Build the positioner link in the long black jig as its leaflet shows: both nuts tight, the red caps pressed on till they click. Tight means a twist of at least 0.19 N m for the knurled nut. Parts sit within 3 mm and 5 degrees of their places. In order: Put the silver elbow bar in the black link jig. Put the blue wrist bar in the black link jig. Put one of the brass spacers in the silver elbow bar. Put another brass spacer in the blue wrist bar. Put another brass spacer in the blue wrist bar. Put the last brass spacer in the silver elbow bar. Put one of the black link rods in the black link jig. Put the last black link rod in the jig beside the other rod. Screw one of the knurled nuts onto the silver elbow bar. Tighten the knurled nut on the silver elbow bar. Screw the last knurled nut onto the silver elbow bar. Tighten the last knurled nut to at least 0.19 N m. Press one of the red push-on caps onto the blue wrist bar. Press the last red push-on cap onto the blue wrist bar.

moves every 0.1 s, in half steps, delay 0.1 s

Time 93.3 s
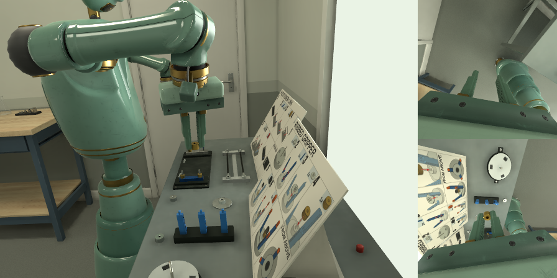C520 R488555388496599517403500475015e419503391 L439591646500600500526500403040e373510663

R497526587
R499530606e498516499
R498534619e509520499
R497534621e519516501
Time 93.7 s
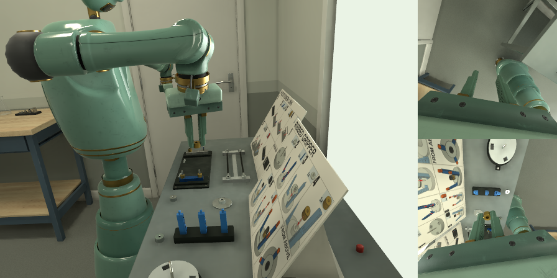C520 R488561408496599516403500475015e418505391 L439591646500600500526500403040e373510663

R497534621
R497536623
R497536623
R497536623
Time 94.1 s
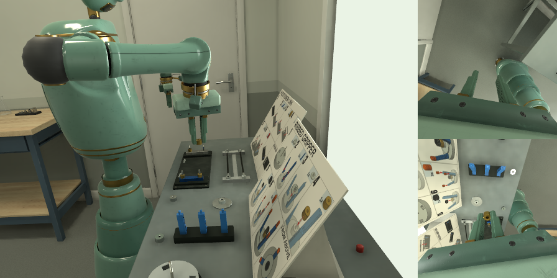C520 R487569434496599516403500475015e424508391 L439591646500600500526500403040e373510663

R497536623
R497536623
R497536623
R496536625
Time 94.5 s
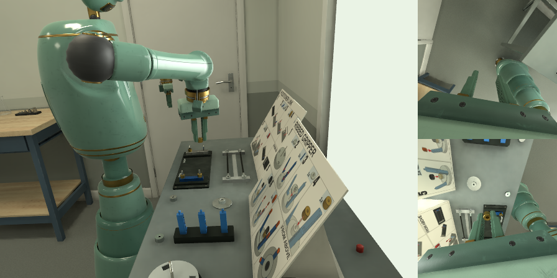C520 R486577461495599516403499475015e442508395 L439591646500600500526500403040e373510663

R497536623e611512563
R497534623e609512575
R497534623
R494536624503500499500
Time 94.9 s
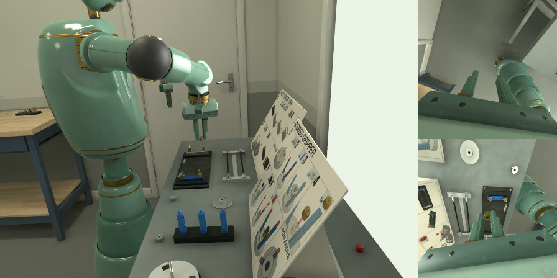C520 R485585487495599516403499475015e467511408 L439590646500600500526500403040e373510663

R496536625
R497536623
R497536623
R497536623
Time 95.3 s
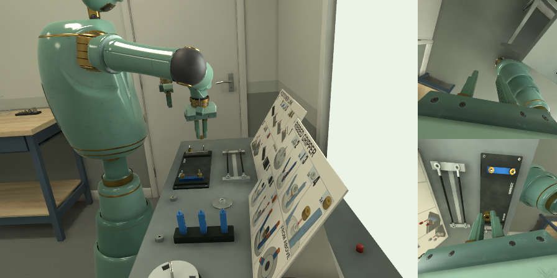C520 R485593514495599516403499475015e485519432 L439591646500600500526500403040e373510663

R497536623
R495536622
R494536618
R497538599
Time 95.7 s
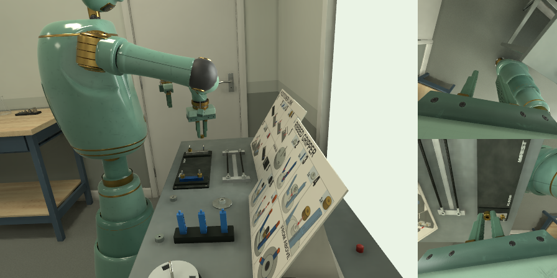C520 R484601540495599516403499475015e492528458 L439591646500600500526500403040e373510663

R497536576
R498530544
R499524519
R502512507
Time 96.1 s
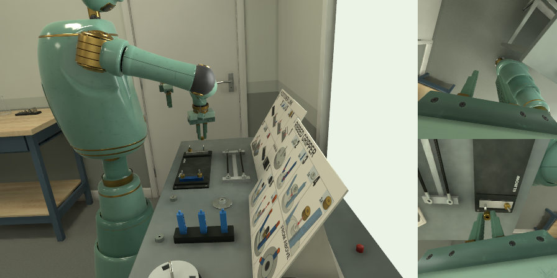C520 R484609554496599516403500475015e491534475 L439591646500600500525500403040e373510663

hold
hold
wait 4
R500502500
R500506500
